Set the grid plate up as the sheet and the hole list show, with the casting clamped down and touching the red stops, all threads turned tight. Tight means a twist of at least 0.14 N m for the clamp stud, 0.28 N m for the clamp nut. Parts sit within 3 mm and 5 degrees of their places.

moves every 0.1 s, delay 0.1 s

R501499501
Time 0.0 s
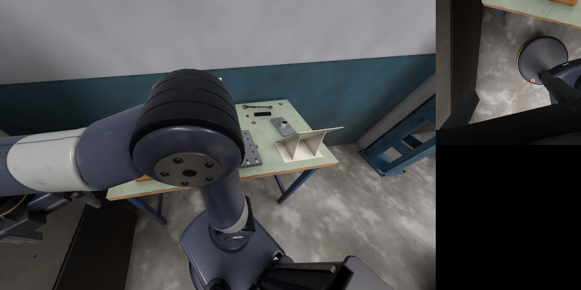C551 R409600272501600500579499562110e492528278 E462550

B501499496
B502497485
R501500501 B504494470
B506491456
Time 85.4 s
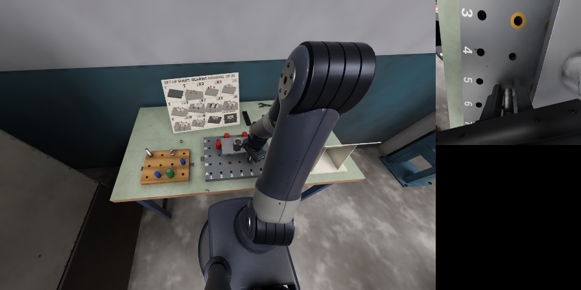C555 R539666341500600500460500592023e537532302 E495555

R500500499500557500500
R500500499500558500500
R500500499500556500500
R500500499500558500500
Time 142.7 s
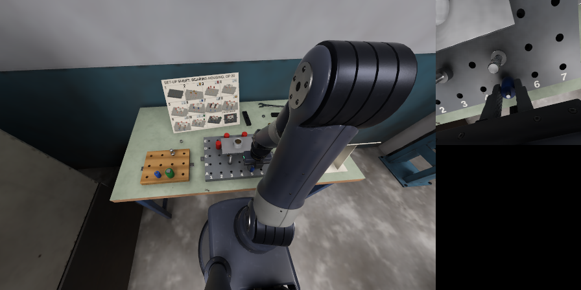C555 R540664328500600499600500508023e537529292 E495555

R500499500500500500500
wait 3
R501500500500500500514
hold
hold
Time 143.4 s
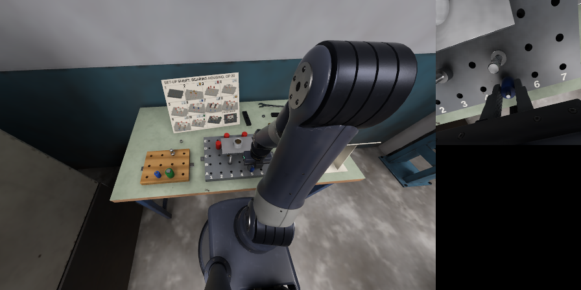C555 R540664328500600499600500508027e537529292 E495555

hold
R500498499
R500487500
R498474500
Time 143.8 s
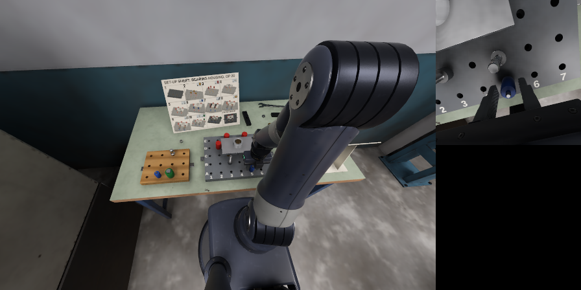C555 R540663328500600499600500508037e537529291 E495555

R490467499
R479467498
R465477497
R453488497
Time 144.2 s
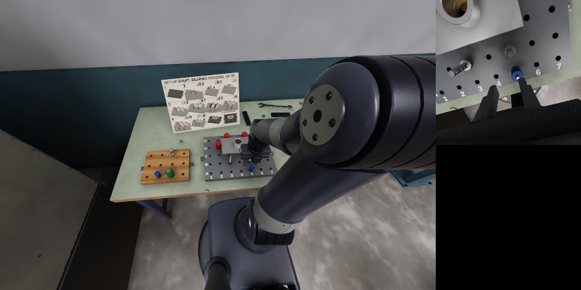C555 R533649328500600500600500508037e534525276 E495555

R446496497500500501500
R445500496
R445502496
R446503496
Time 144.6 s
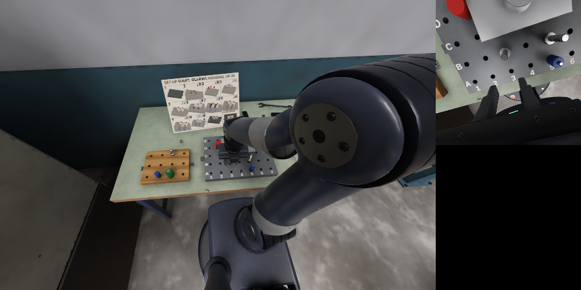C555 R510647327501600500600499508037e532525274 E495555

R446502497
R446502497
R444502496
R445503496
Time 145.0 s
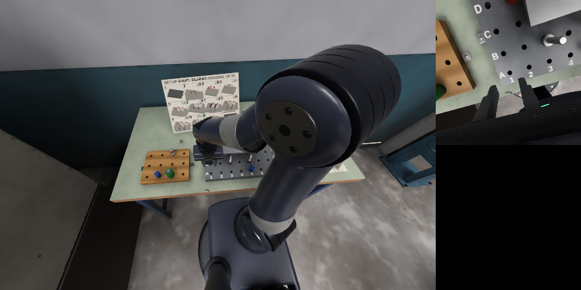C555 R487648325501600500600499508037e524527280 E495555

R446503496
R445502497
R445502497
R445502496
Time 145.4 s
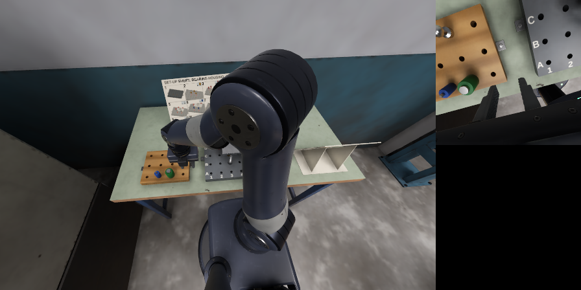C555 R463649324501600500600499508037e512530285 E495555

R446502496
R448503497
R449507497
R454513497
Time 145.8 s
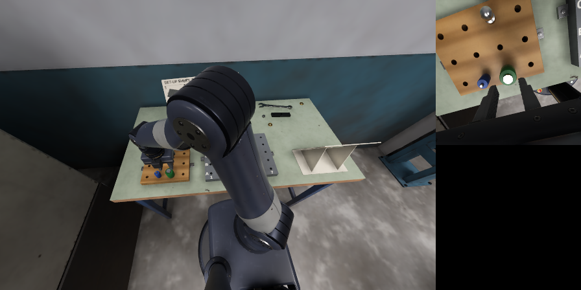C555 R439650322501600500600499508037e497536289 E495555

R469522498
R486529499
R496528499
R500522500
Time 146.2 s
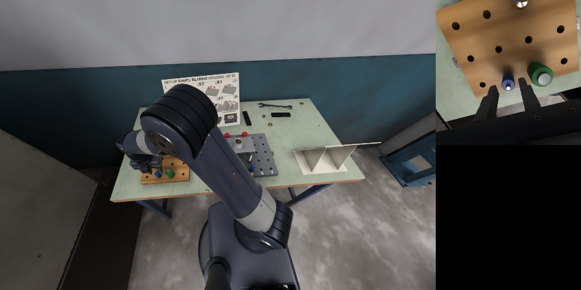C555 R428661321501600499600499508037e485544292 E495555

R502511500
hold
hold
R501500500
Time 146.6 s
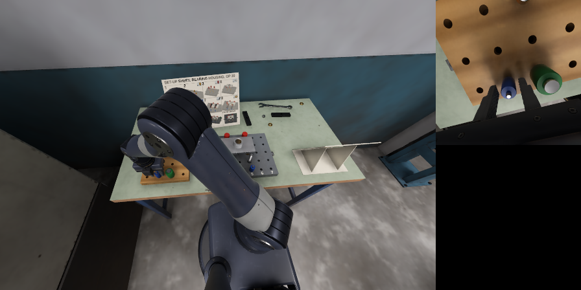C555 R428665321500600500600500508037e482547293 E495555

R501500500500500500463
hold
hold
hold
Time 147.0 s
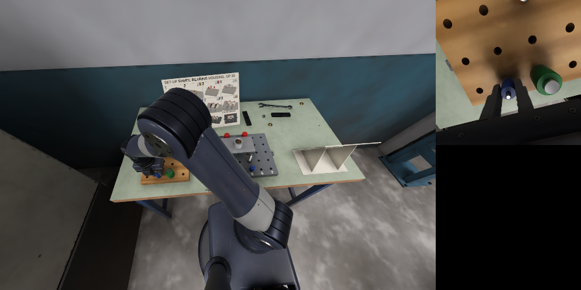C555 R428665322500600500600500508024e482547293 E495555

R501497499
R501486499
R501473500
R505461500
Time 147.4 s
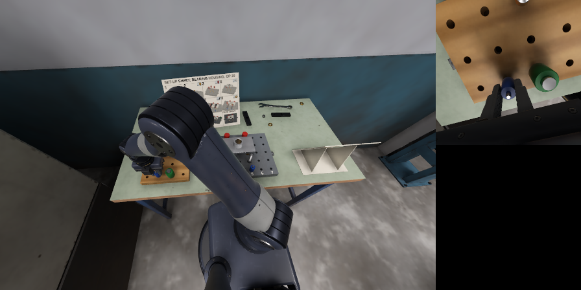C555 R428661321500600500600500508023e483546293 E495555

R511456500
R524462501
R537474502
R546486503
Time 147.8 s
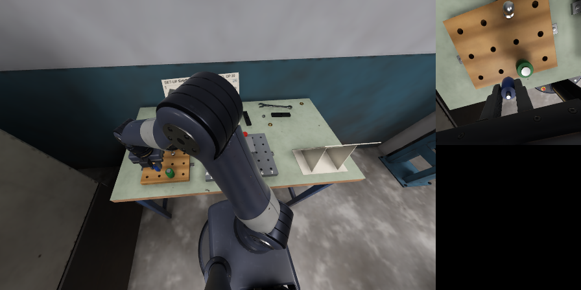C555 R435645322500600500600500508023e493538289 E495555

R550495503
R551502503
R552506503
R551508502
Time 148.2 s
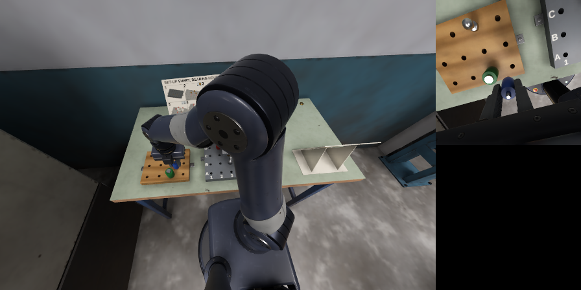C555 R456644323500600499600500508023e507531285 E495555

R551507502
R552507503
R551507503
R550508503
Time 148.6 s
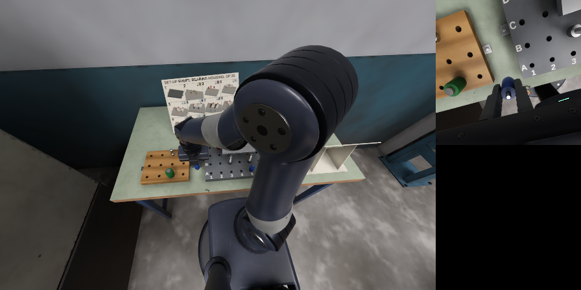C555 R478647324500600499600500508023e518528282 E495555

R552508503
R551507503
R550508503
R547510503
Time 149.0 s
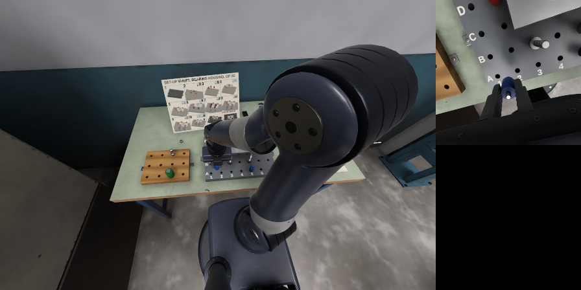C555 R500651325499600499600501508023e526526280 E495555

R541511503
R527513502
R513514501
R504509501
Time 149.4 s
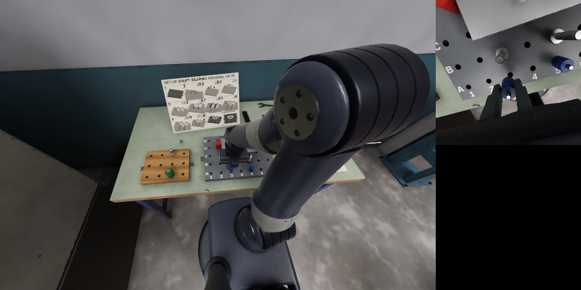C555 R515657326500600499600500508023e529526282 E495555

hold
hold
R501499500
hold
R500501500
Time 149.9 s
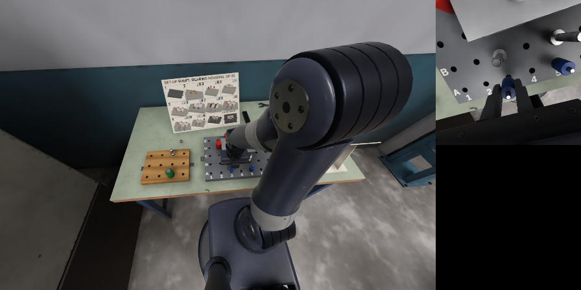C555 R515658326500600499600500508023e529527284 E495555

R500502500
R501503500
R501504500
R500504500
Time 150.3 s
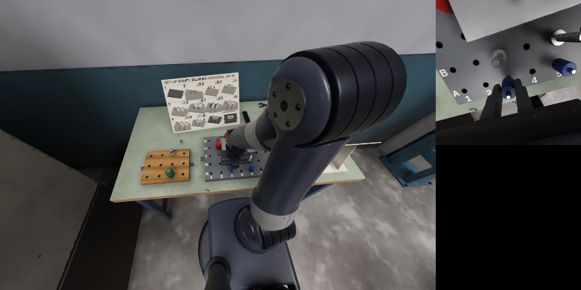C555 R515659326500600499600500508023e528527286 E495555

R500504500
R501504500
R501504499
R500504499
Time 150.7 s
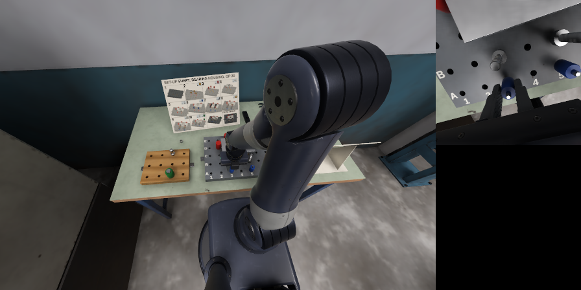C555 R515661326500600499600500508023e527528288 E495555

R500504500
R501504500
R501504500
hold
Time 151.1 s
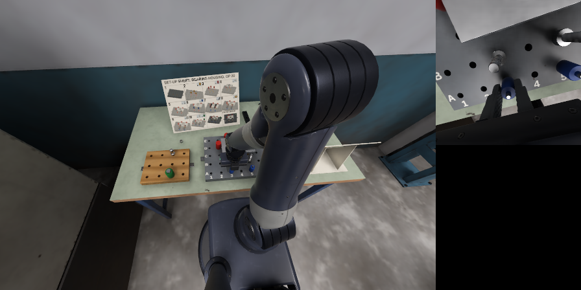C555 R515663326500600499600500508023e527529291 E495555

R500501500
hold
hold
R500499500
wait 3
R501500500500500500525
hold
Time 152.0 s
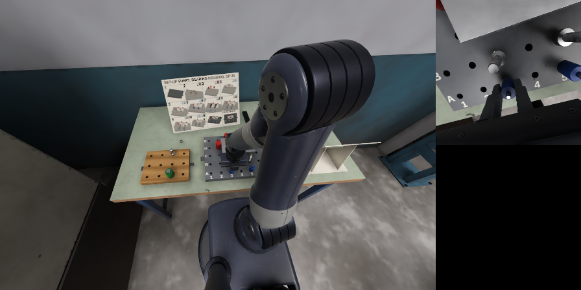C555 R515664326500600499600500508023e526529291 E495555

hold
hold
hold
hold
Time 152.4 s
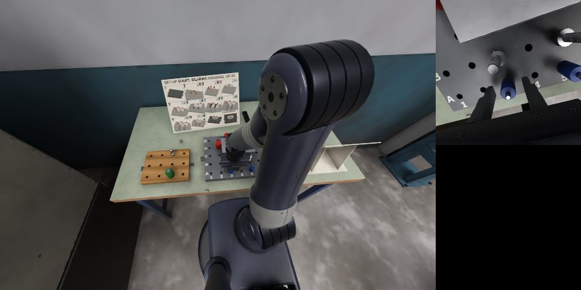C555 R516664326500600499600500508048e526529291 E495555

R500495500
R500484500
R501473502500502500500
R504467507499509500500
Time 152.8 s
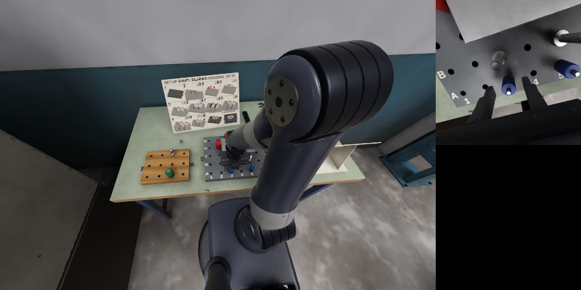C555 R515659327500600499600500507048e528528288 E495555

R507468517498519500500
R511476531497531500500
R514487541496538501500
R515495546496540502500
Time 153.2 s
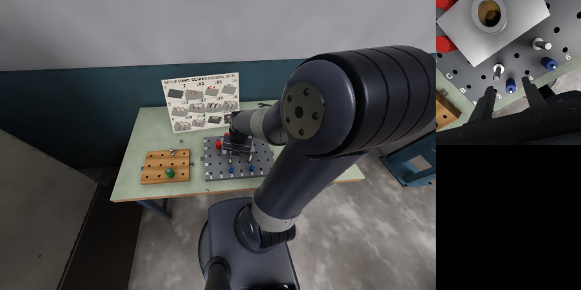C555 R519647337499600496596500472048e531526281 E495555

R515498545497539502500
R515499545497540502500
R514500545497540503500
R514500547498540503500
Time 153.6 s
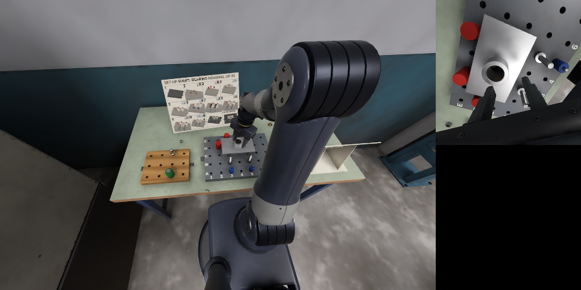C555 R525647357492599493563499422048e532530296 E495555

R514500548499540503500
R514500546500539504500
R515500546500540504500
R515500547501540504500
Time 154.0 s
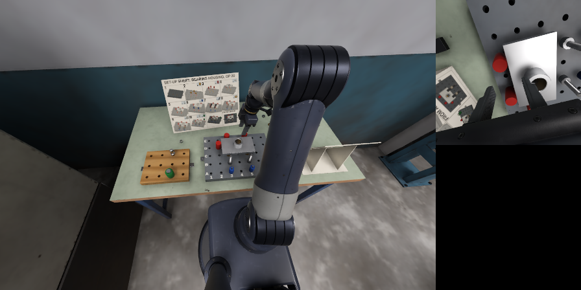C556 R531647378484599498506499400048e536537310 E495555

R514500548502540504500
R515500548502540503500
R516501547503540503500
R515505546503539503500
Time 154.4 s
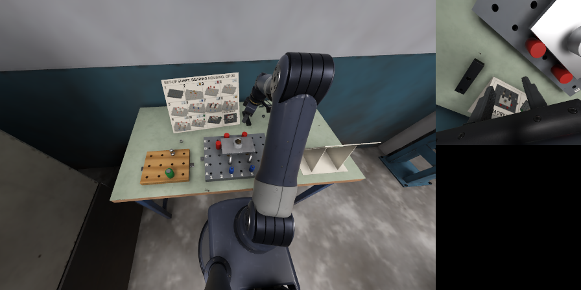C556 R538647399481598510448499415048e540544320 E495555

R515512546504540503500
R515521542504541502500
R513528534504538501500
R509534524504531501500
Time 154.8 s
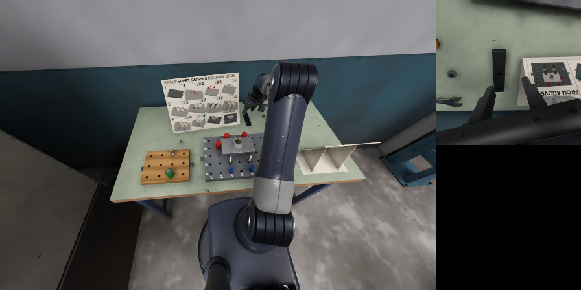C556 R544654418489596524408499460048e542553330 E495555

R506534514504523500500
R503526506502512500500
R500517501
R500508499
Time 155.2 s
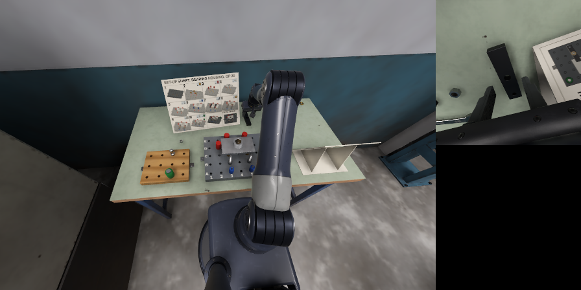C556 R547668424496595530401499487048e542561338 E495555

hold
hold
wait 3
R500499498
hold
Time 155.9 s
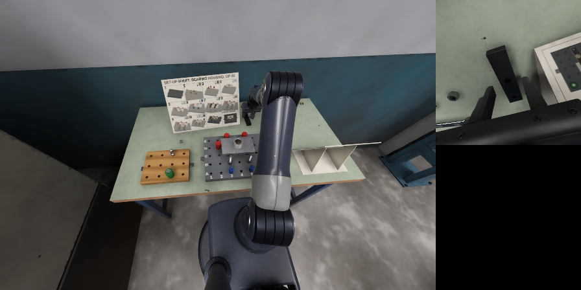C556 R547669424496595530401500487048e542562339 E495555

hold
hold
R500505498
R500511498
R500512498
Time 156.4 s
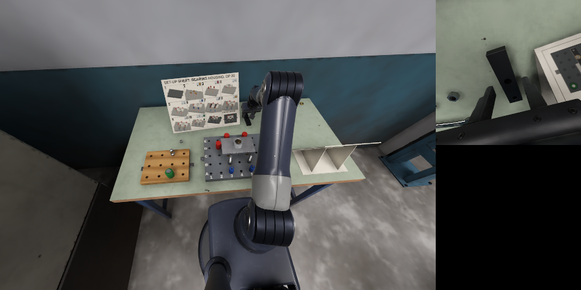C556 R547670424496595530401500487048e542562339 E495555

R500509499
R500505499
hold
hold
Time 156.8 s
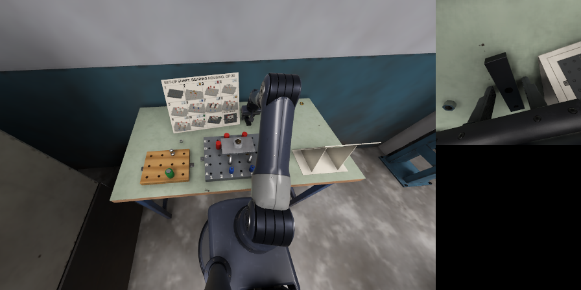C556 R546674424496595530401500487048e542564340 E495555

hold
R500499499500499500460
R500499499500499500460
R501499499500500500460
R501499499500501500466
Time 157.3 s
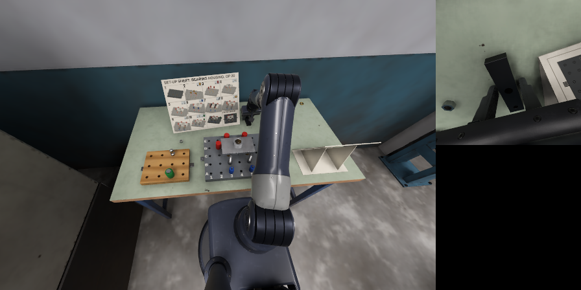C556 R546674424496595530401500486034e542565340 E495555

hold
hold
R501493497501499500500
R503484493501497499500
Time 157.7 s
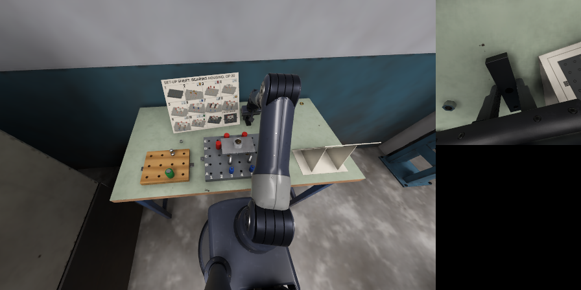C556 R546674424496595530401500487030e542565340 E495555

R509474484501492499500
R516469471502485499500
R519469461503478499500
R516470456503471499500
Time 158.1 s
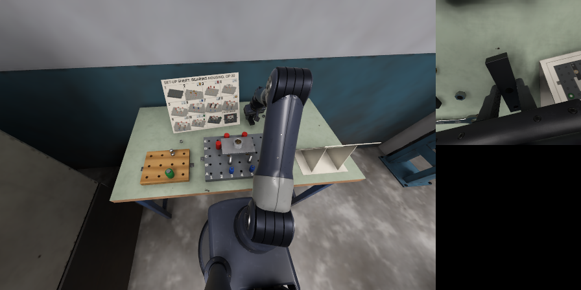C556 R550665416493595531403501474030e545556333 E495555

R507473456501465499500
R499476457500460500500
R492481459499459500500
R488483459499457500500
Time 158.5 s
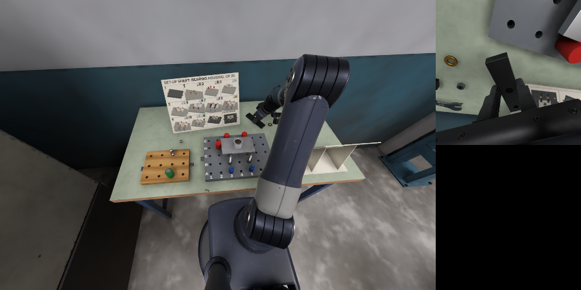C556 R554654398479594526428503430030e549544320 E495555

R485485459499456500500
R483487458499456500500
R481489458498457500500
R481491459499458499500
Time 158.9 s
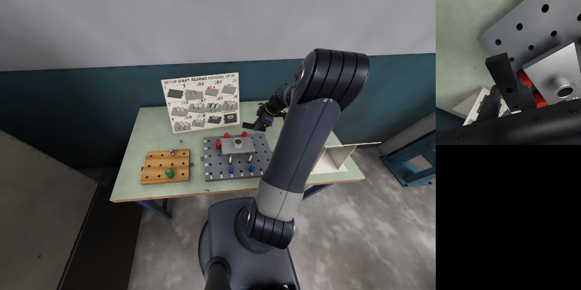C556 R547648380468594507485502401030e548539312 E495555

R478492459499456499500
R475494460499456499500
R473495463499457500500
R472496465499458500500
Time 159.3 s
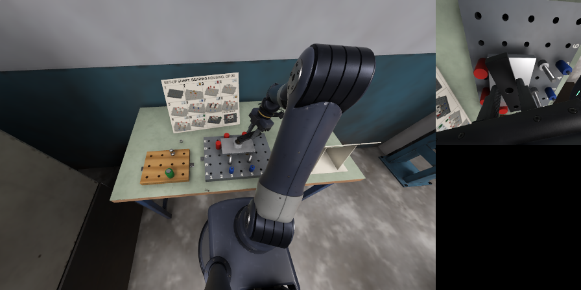C556 R538645363472595486549501413030e542535307 E495555

R470497467499457500500
R468498468500457500500
R469499470500459500500
R471500473500462500500
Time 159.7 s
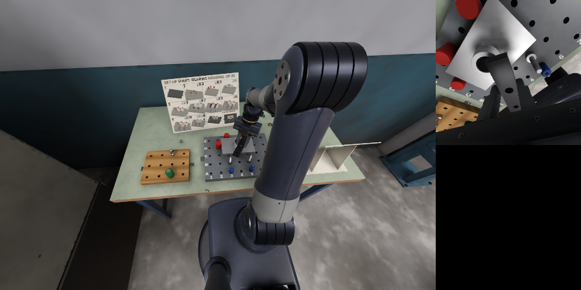C556 R525644348487595471592500461030e534532301 E495555

R477504479500469500500
R486509487500480500500
R494509494500491500500
R498504498500497500500
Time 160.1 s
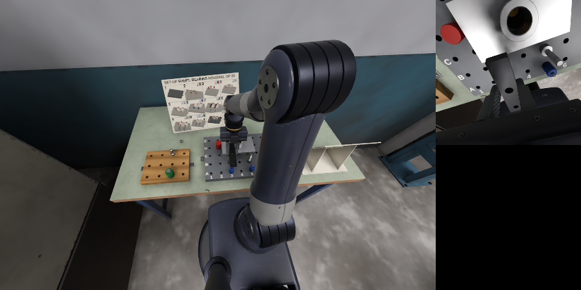C555 R515647339502595469600500506030e527531298 E495555

hold
hold
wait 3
R501499500
R501499500499500500500
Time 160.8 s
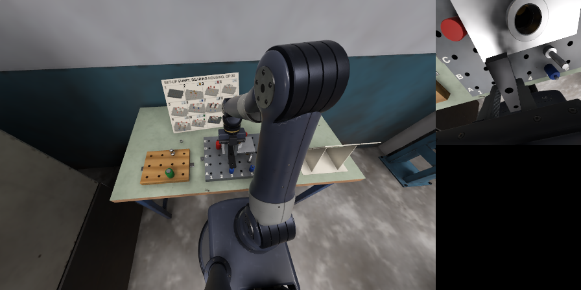C555 R514648339503595469600500508030e526532299 E495555

hold
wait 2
R501499500
R501500500
R501501500499500500500
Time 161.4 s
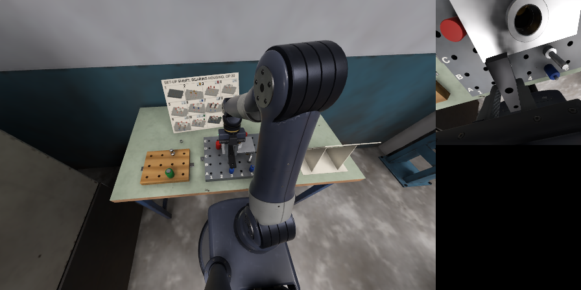C555 R514648339503595469600500508030e526532300 E495555

R501503499
R501504500
R500503500
R500503500
